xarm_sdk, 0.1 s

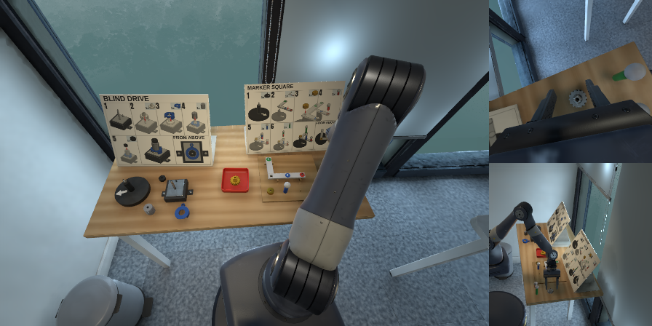R 377 -387 58, -12 -47 -87, -96 28 -1, 60. Head -14 52. Camera 14 134 720, 60 -15 -79, -24 -97 0
arm.set_servo_cartesian([377.2, -386.7, 57.8, -179.2, -29.1, -106.4])
arm.set_gripper_position(462)
head.move(-14.1, 52.0)

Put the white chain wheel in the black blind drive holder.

arm.set_servo_cartesian([377.4, -383.8, 57.2, -179.2, -29.0, -105.3])
